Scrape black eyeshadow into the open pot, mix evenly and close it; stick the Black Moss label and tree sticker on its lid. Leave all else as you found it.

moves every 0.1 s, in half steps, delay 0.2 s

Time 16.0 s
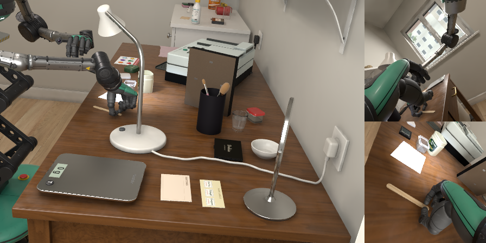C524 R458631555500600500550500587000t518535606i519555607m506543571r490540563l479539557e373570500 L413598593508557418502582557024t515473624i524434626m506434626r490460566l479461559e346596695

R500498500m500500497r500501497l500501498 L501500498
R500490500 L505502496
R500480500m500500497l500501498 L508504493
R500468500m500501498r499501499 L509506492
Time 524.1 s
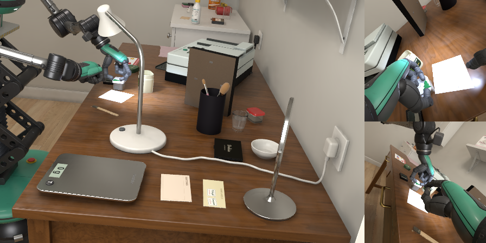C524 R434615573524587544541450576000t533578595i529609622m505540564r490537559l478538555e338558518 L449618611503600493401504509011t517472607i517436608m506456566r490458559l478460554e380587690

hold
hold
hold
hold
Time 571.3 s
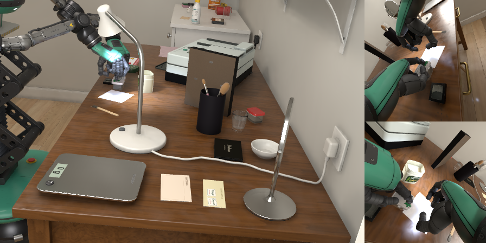C524 R446615602506600506599495487020t517523607i517571608m506543574r490540566l479539560e363577538 L445618628505599490454511588000t533422594i531383618m506460564r490462559l478463555e380582720

Li497510504
Li497511505
Li497512505
Li497512505
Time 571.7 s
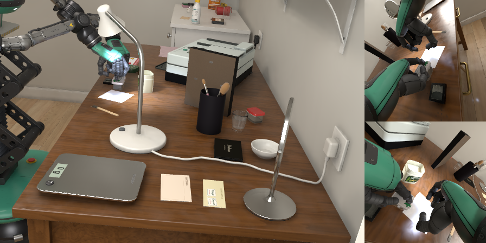C524 R446615602506600506599495487020t517523607i517571608m506543574r490540566l479539560e363577538 L445618628505599490454511588000t533422594i530384619m506460564r490462559l478463555e380582720

hold
Li497511504
L500514504i498511503
hold
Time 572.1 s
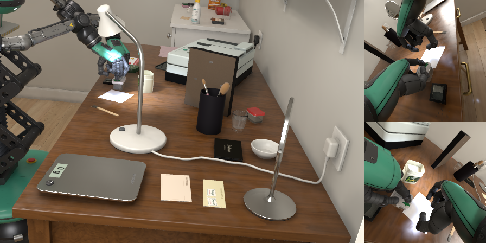C524 R446615602506600506599495487020t517523607i517571608m506543574r490540566l479539560e363577538 L445618628506599490454512588000t533422594i529388621m506460564r490462559l478463555e380582721

Li499511503
Li499511503
hold
hold
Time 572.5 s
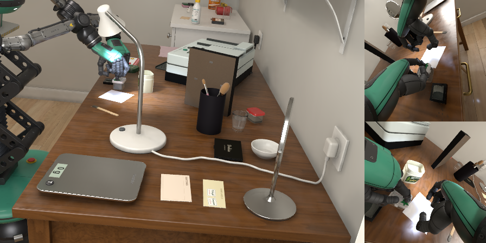C524 R446615602506600506599495487020t517523607i517571608m506543574r490540566l479539560e363577538 L445618628506599489454512588000t533422594i528390621m506460564r490462559l478463555e380582721

hold
Li500510503
hold
hold
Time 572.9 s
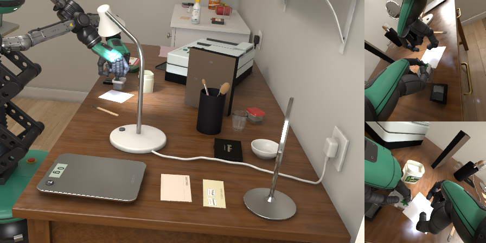C524 R446615602506600506599495487020t517523607i517571608m506543574r490540566l479539560e363577538 L445618628506599489454512588000t533422594i528391621m506460564r490462559l478463555e380582721

hold
hold
hold
Li500509503
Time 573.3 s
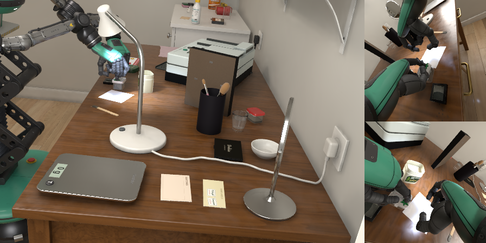C524 R446615602506600506599495487020t517523607i517571608m506543574r490540566l479539560e363577538 L445618628506599489453512588000t533422594i528391621m506460564r490462559l478463555e380582721

hold
hold
Li500509503
hold
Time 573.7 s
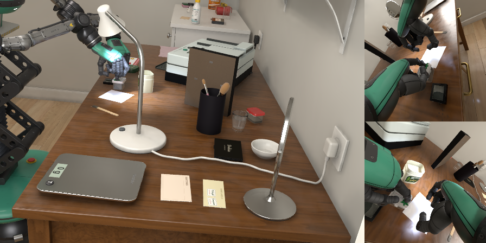C524 R446615602506600506599495487020t517523607i517571608m506543574r490540566l479539560e363577538 L445618628506599489453512588000t533422594i528391621m506460564r490462559l478463555e380582721

hold
hold
hold
hold
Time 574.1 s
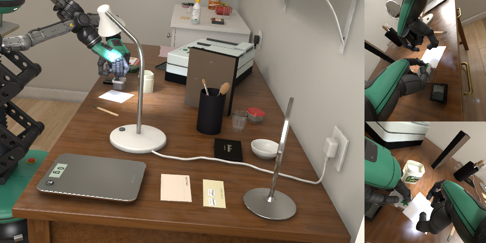C524 R446615602506600506599495487020t517523607i517571608m506543574r490540566l479539560e363577538 L445618628506599489453512588000t533422594i529391621m506460564r490462559l478463555e380582721

hold
hold
Li500509503
hold
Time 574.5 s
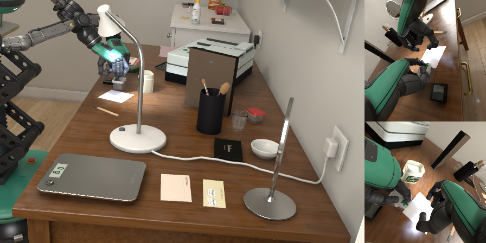C524 R446615602506600506599495487020t517523607i517571608m506543574r490540566l479539560e363577538 L445618628506599489453512588000t533422594i529391621m506460564r490462559l478463555e380582721

hold
Li500508503
hold
hold
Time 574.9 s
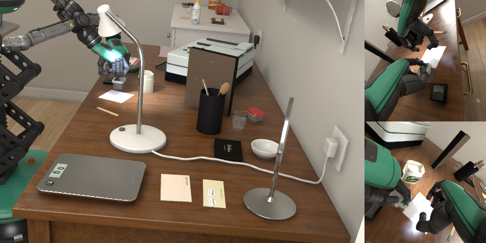C524 R446615602506600506599495487020t517523607i517571608m506543574r490540566l479539560e363577538 L445618628506599489453512588000t533422594i529390621m506460564r490462559l478463555e380582721

hold
hold
hold
hold
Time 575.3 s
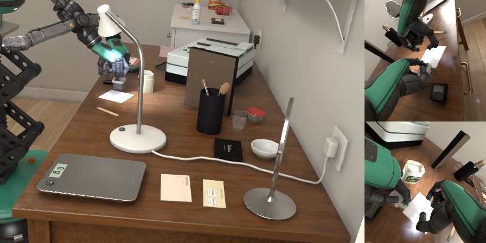C524 R446615602506600506599495487020t517523607i517571608m506543574r490540566l479539560e363577538 L445618628506599489453512588000t533422594i529390621m506460564r490462559l478463555e380582721

Li500509503
hold
hold
hold
